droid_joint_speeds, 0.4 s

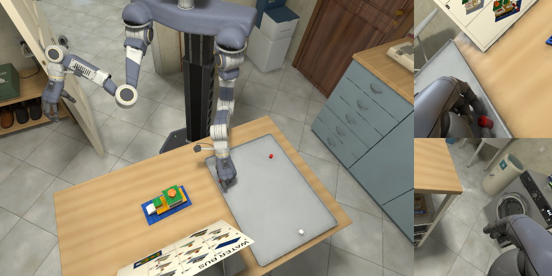R joints -8 64 64 103 -28 -108 -67, 470 -400 1041, 0 0 -100, 100 0 0, 96, tips 15 -12 123, 21 106 124, 4 106 125, -13 107 122, -28 104 102. L joints 47 6 -35 108 -14 -77 25, 456 338 871, 4 4 -100, -80 -60 -5, 11, tips 17 -28 107, 18 -65 108, 6 -44 74, -10 -40 66, -22 -40 59. Torso joints 619. Base. Camera 912 404 1845, -55 -18 -82, -36 93 4

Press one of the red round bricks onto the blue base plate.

[0.00, 0.00, 0.00, 0.00, 0.00, 0.00, 0.00, 0.00, 0.000, 0.000, 0.000, 0.000, 0.000, 0.000, 0.000, 0.000, 0.000, 0.000, 0.000, 0.000, 0.000, 0.000, 0.000, 0.00, -0.02, 0.00, -0.02, -0.01, 0.04, 0.00, 0.89, 0.000, -0.007, 0.000, 0.000, 0.006, 0.000, 0.000, 0.000, 0.000, 0.000, 0.000, 0.000, 0.000, 0.000, 0.000, 0.000, 0.000, 0.000, 0.000]
